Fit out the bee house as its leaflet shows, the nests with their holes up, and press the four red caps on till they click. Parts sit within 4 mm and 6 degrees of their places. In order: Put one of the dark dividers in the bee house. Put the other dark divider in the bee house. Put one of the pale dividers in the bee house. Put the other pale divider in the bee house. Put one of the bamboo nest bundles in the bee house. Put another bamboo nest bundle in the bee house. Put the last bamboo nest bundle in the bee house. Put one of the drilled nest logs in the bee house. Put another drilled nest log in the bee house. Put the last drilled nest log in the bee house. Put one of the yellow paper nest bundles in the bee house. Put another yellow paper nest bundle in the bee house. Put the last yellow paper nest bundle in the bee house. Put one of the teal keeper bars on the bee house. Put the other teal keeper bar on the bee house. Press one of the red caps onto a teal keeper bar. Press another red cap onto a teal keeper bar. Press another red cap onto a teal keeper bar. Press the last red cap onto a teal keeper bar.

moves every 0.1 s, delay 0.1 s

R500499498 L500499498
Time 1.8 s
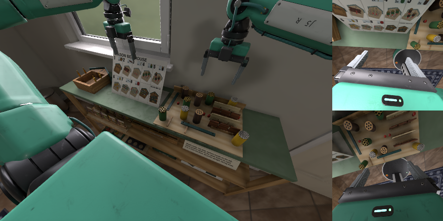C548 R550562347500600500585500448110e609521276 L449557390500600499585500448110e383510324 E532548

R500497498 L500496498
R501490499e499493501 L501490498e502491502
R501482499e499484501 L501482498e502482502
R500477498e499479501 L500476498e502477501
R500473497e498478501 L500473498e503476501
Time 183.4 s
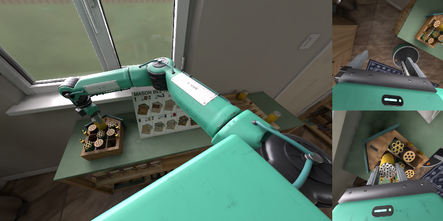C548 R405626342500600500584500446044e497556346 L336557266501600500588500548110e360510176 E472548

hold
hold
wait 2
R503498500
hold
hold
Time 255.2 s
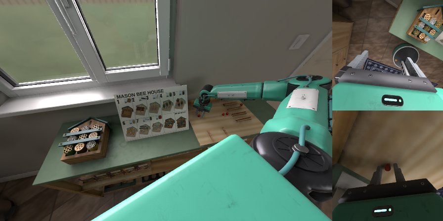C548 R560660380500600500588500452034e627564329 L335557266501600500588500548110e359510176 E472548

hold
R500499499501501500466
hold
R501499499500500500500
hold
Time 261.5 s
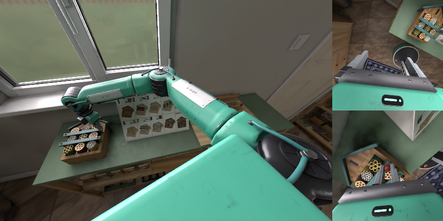C548 R406632335500600499588499453017e498564347 L336557266501600500588500548110e360510176 E472548

R502505500
R502505500
R502505500
R502508500
R502499500500500500500
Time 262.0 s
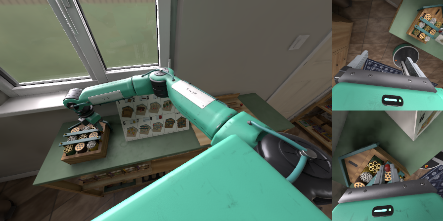C548 R406634335500600499588500453017e498565347 L336557266501600500588500548110e360510176 E472548

hold
hold
hold
hold
hold
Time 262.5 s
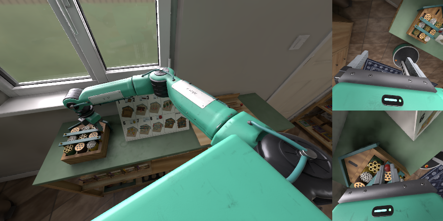C548 R406634335500600499588500453017e498565347 L336557266501600500588500548110e360510176 E472548

R502498500
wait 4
R502498500500500500511
hold
hold
hold
R502494499
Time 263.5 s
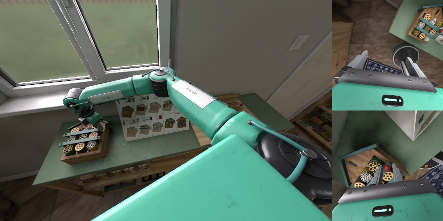C548 R406634335500600499588500453028e498565347 L336557266501600500588500548110e360510176 E472548

R504486500
R510475502500501500500
R521465504
R532462507500502500500
R542467509500503500500
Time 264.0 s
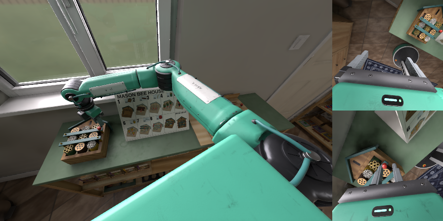C548 R412622337500600499588500452028e503559350 L336557266501600500588499548110e360510176 E472548

R548473511500503500500
R552480512500503500500
R553486512500504499506
R554489513499504499500
R554491513499504499500
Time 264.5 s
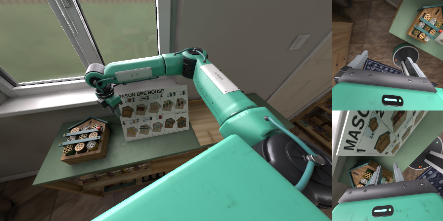C548 R438610343500600500584500446034e528552360 L336557266501600500588500548110e359510176 E472548

R555493513500504500500
R556496512500503500500
R556497513499503499500e553497500
R556498513499504499500
R555499513500504499500
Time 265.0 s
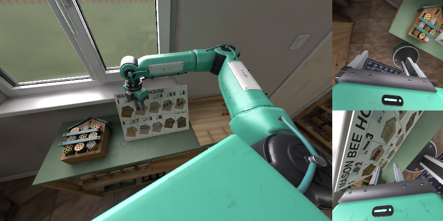C548 R468607350499600500580500440034e558550363 L335557266501600500588500548110e359509176 E472548

R555499513500504499500
R555499513500504500500
R555500512500503500500
R555500512500503499500e550501481
R555500513500504499500e548502478
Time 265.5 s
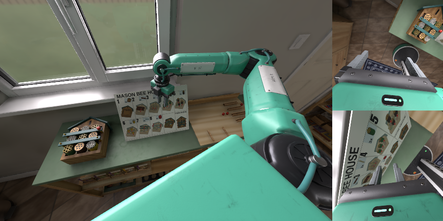C548 R498607357499600500576500435034e589552356 L335557266501600500588499548110e359510176 E472548

R554500513500504500500e546504475
R555501512500504500500e544505472
R555501512500504499500e542504470
R554502513500503499500e539504469
R554503513500503500500
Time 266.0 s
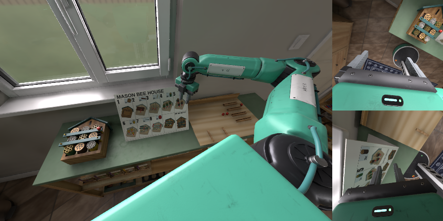C548 R527608365500600500571500429034e615554341 L335557266501600500588500548110e359510176 E472548

R554504513500504500500
R554505512500504499500
R553506512500504499500
R553509512500504500500
R552511512501503500500
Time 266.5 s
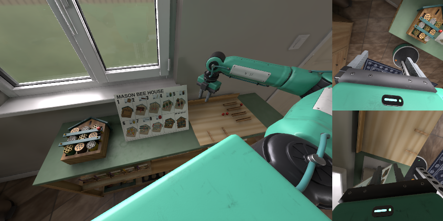C548 R557611372500600499566500425034e633557322 L335557266501600500588500548110e359510176 E472548

R552513512501503499500
R550516511500504499500
R550520511500504500500
R548523511500503500500e508503483
R545527510500503499500e506503488
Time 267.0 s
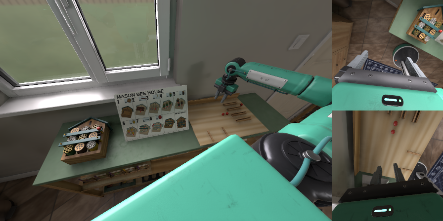C548 R585621379499600499561500420034e642558307 L335557266501600500588500548110e359510176 E472548

R541533509501503499500e504502492 Le499500502
R535538508501502500500
R528543506501502500500
R520547504
R512541502
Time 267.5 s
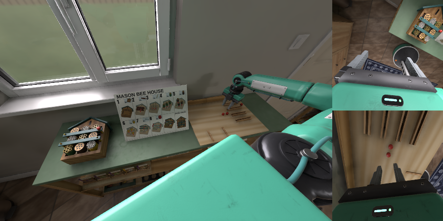C548 R604642384500600500557500418034e644558304 L335557266500600500588500548110e358510177 E472548

R505529500
R502516499
R501505499
hold
hold
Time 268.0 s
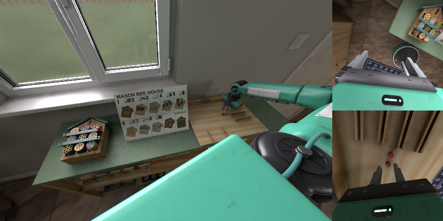C548 R607654384500600500557500418034e642559307 L335557266501600500588500548110e358510176 E472548

hold
hold
hold
R498499499
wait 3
R500504498
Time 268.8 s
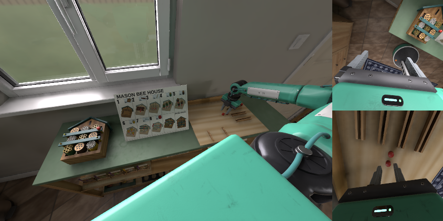C548 R606654384500600500557500418034e642559307 L335557266501600500588500548110e358510176 E472548

R501510498500501500500
R501513498
R500513499
R500509499
R500505499
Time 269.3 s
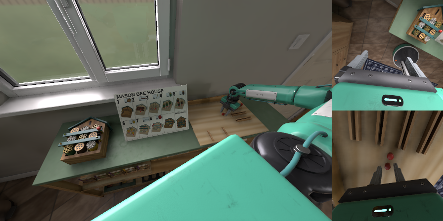C548 R606659384500600500556500417034e641559309 L335557266501600500588500548110e358510176 E472548

hold
hold
R500499499500500500466
hold
hold
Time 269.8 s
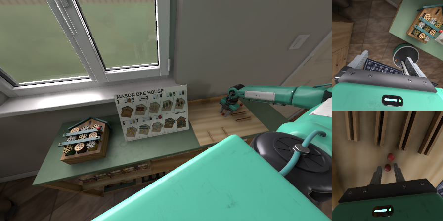C548 R606661384500600500556500417026e640559310 L335557266501600500588500548110e358510176 E472548

hold
R500497499
R500490499
R501481499
R501467499
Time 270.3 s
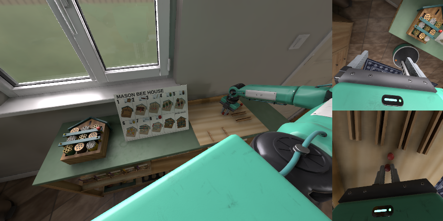C548 R606658384500600500556500417016e641559309 L335557266501600500588500548110e358510176 E472548

R499454499
R497448498e507501486 Le500498502
R494448497e505503488
R484452494e503502494
R473458491
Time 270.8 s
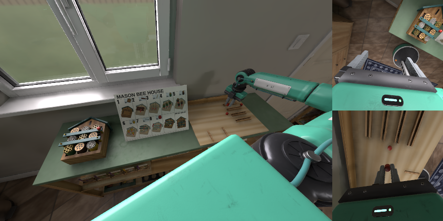C548 R604633384500600501556501417016e644559301 L335557266500600500588500548110e358510177 E472548

R462467488
R455477485
R451486483
R450492483
R449496484
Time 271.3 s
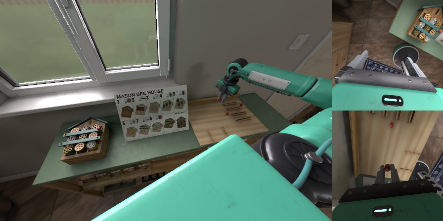C548 R582619376501600500556500417016e643558305 L335557266501600500588500548110e358510177 E472548

R448498484
R449500483
R450500483
R449499483
R449499483e474496535 Le500499502
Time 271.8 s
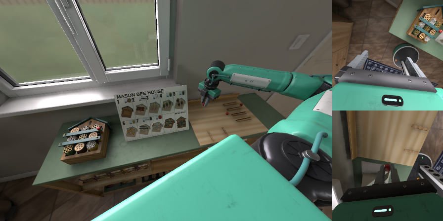C548 R553619367501600500556500417016e635558319 L335557266501600500588500548110e359510176 E472548

R450499483
R450498484
R449500483
R449499483
R449499483e457498533
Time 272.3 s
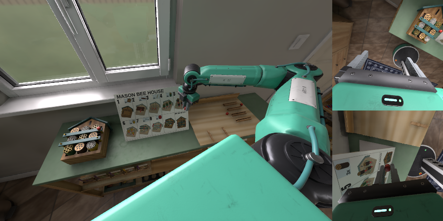C548 R525619358501600500556500417016e618557338 L335557266501600500588500548110e359510176 E472548

R450499483e453497531
R450499483e451498529
R450500483e449498525
R450500483
R450499483
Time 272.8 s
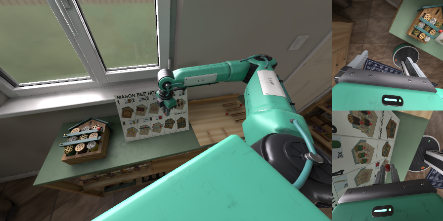C548 R497619349501600500556499417016e592556355 L335558266501600500588500548110e359510176 E472548

R450498484
R450499483
R450499483e444499508
R451499484500500501500e445498504
R451499484
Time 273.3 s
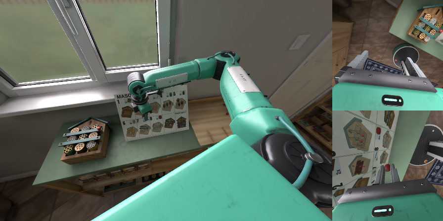C548 R468619340501600500556499417016e561556363 L335557266501600500588500548110e359510176 E472548

R451499483
R450499483
R451500484
R451500484
R451500484
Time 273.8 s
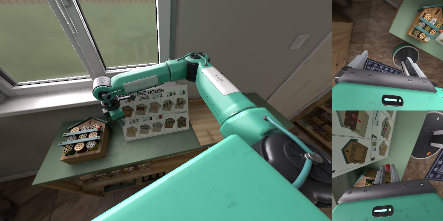C548 R440618331501600500556499417016e531556361 L335557266501600500588500548110e360510176 E472548

R451503484
R453507485
R456513486
R461519488
R476520492
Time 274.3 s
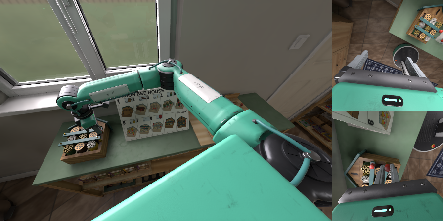C548 R414623323501600500556499417016e505559351 L336557266501600500588500548110e360509176 E472548

R490517497
R499509500
R502502500
hold
hold
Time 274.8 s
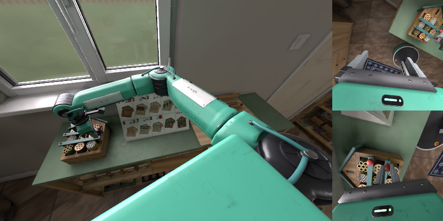C548 R409629321500600500556500417016e498563347 L336556266501600500588500548110e360509176 E472548

R501499500
hold
R502499501
R503499501
hold
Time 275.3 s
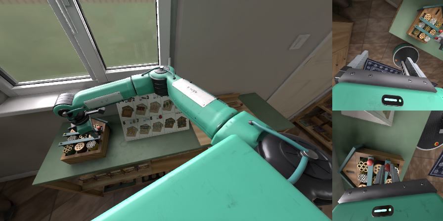C548 R409629322500600500556500417016e498563347 L336557266501600500588500548110e360509176 E472548

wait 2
R501500499
R501502499
R501504499
R501504499499499500500
R501504499
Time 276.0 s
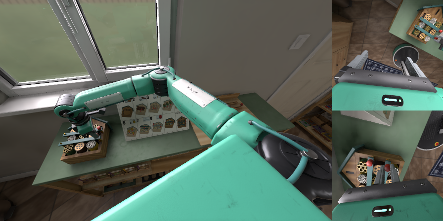C548 R409630322500600500556500417016e498564347 L336557266501600500588500548110e360509176 E472548

R501505499
R501505499
R501504500
R502504500
R502506500
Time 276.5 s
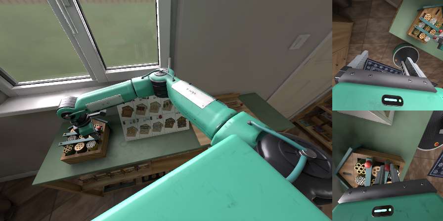C548 R408633322500600499557499418016e498566347 L336557266501600500588500548110e360509176 E472548

R502508500
R501499500500500500500
hold
hold
hold
